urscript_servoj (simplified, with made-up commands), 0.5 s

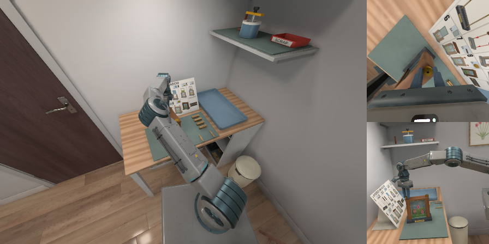R joints -40 67 -61 61 -125 -78 -83, 703 160 211, 0 0 -100, 95 -33 0, 25. Torso joints 601. Camera 2 139 811, 66 -9 -74, -14 -99 0
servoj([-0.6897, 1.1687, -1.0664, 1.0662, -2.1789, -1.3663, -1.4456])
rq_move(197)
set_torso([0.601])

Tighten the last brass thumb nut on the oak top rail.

servoj([-0.7129, 1.2272, -1.1856, 1.0556, -2.0665, -1.4296, -0.3697])
rq_move(255)
